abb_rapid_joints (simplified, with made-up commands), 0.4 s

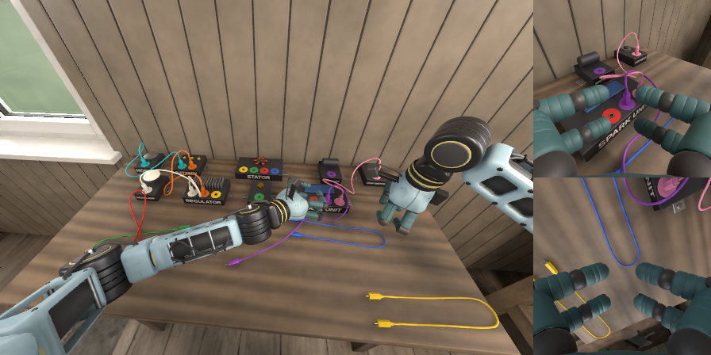R joints 63 61 -50 117 80 -103 74, 451 -254 139, 14 4 -99, 90 -41 12, 22, tips 19 -19 109, 19 20 109, -19 19 109, -19 -20 109. L joints 45 26 -70 107 0 -32 142, 537 -98 110, 69 -69 -22, -71 -70 0, 22, tips 19 19 109, 19 -19 109, -19 -19 109, -19 20 109. Torso joints 641. Base. Camera 137 6 528, 73 6 -68, 8 -100 0
T_ROB_R: MoveAbsJ [63.0,61.0,-49.9,117.1,80.2,-102.9,73.5], v10, fine, tool0;
T_ROB_R: g_MoveTo 22.3;
T_ROB_R: Set_thumb [18.6,-18.9,109.1];
T_ROB_R: Set_index [18.6,19.5,108.8];
T_ROB_R: Set_middle [-18.6,19.2,109.3];
T_ROB_R: Set_ring [-18.6,-19.5,109.2];
T_ROB_L: MoveAbsJ [45.2,26.4,-69.8,106.8,0.2,-32.1,142.3], v10, fine, tool0;
T_ROB_L: g_MoveTo 22.0;
T_ROB_L: Set_thumb [18.6,18.9,109.0];
T_ROB_L: Set_index [18.6,-19.2,109.1];
T_ROB_L: Set_middle [-18.6,-18.9,108.9];
T_ROB_L: Set_ring [-18.6,19.7,109.5];
Set_torso [641.4];
Set_base [0.0,0.0,0.0];

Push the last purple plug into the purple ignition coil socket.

T_ROB_R: MoveAbsJ [66.9,52.8,-56.2,121.7,80.1,-105.5,45.0], v200, fine, tool0;
T_ROB_R: Set_thumb [18.6,-18.7,108.9];
T_ROB_R: Set_index [18.6,19.6,108.9];
T_ROB_R: Set_middle [-18.6,19.9,109.4];
T_ROB_R: Set_ring [-18.6,-19.3,109.4];
T_ROB_L: MoveAbsJ [62.7,49.8,-73.3,122.6,42.0,-44.8,132.4], v300, fine, tool0;
T_ROB_L: g_MoveTo 22.1;
T_ROB_L: Set_thumb [18.6,18.3,109.2];
T_ROB_L: Set_index [18.6,-19.9,109.4];
T_ROB_L: Set_middle [-18.6,-18.9,109.3];
T_ROB_L: Set_ring [-18.6,19.6,109.3];
Set_base [0.0,-0.2,0.0];
